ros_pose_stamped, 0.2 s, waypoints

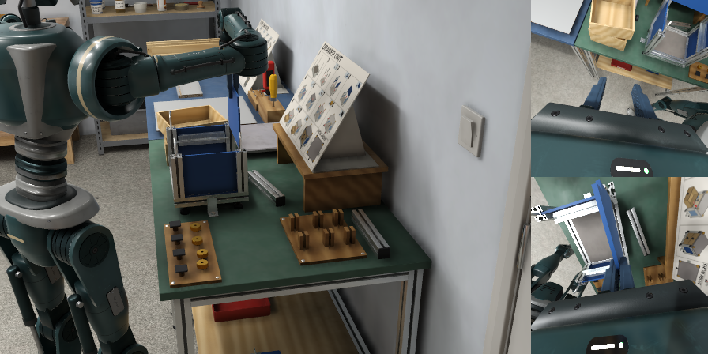R 524 -183 1126, 0 0 -100, 71 -71 0, 5. L 354 323 1150, 50 -41 -77, -64 -77 0, 46. Base. Camera -870 -1246 1641, 75 52 -41, 56 -83 -2
right_pose: {position: {x: 0.5240, y: -0.1825, z: 1.1259}, orientation: {x: -0.924, y: -0.383, z: 0.000, w: 0.002}}
right_gripper: {position: 0.0047}
left_pose: {position: {x: 0.3543, y: 0.3232, z: 1.1505}, orientation: {x: 0.883, y: -0.322, z: 0.323, w: 0.115}}
left_gripper: {position: 0.0457}
base: {forward: 0.0000, left: 0.0000, turn_left: 0.000}

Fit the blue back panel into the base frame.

right_pose: {position: {x: 0.5240, y: -0.1825, z: 1.1209}, orientation: {x: -0.924, y: -0.383, z: 0.000, w: 0.001}}
right_gripper: {position: 0.0003}
left_pose: {position: {x: 0.3541, y: 0.3231, z: 1.1506}, orientation: {x: 0.882, y: -0.322, z: 0.323, w: 0.115}}
base: {forward: 0.0000, left: -0.0001, turn_left: 0.000}
